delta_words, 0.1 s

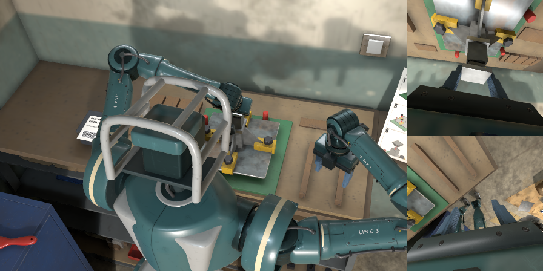R 259 1058 741, 0 100 0, 73 0 -68, 74. L 5 1050 1008, 9 83 56, -95 -10 30, 56. Base. Camera 1280, -7 76 65, 100 9 0

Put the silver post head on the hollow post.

R right 0 tipaway 0 L right 1 near 2 tipaway 0 close 10 B500500500
